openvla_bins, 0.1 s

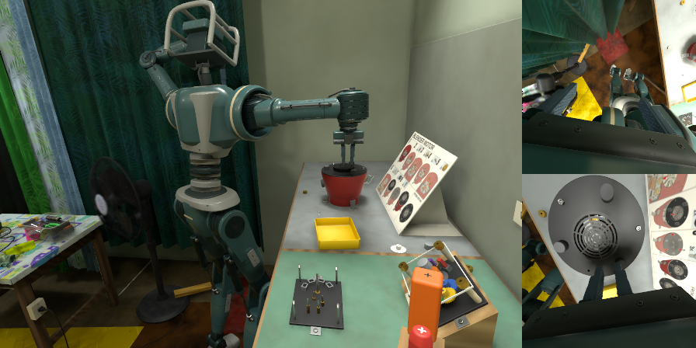R 343 -52 1209, 7 95 30, 98 0 -21, 20. L -212 -424 1440, 8 95 30, 68 17 -71, 110. Base. Camera 541, -8 -95 -30

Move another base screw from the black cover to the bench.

143 126 135 129 137 130 46 128 128 128 128 128 128 255 128 128 128
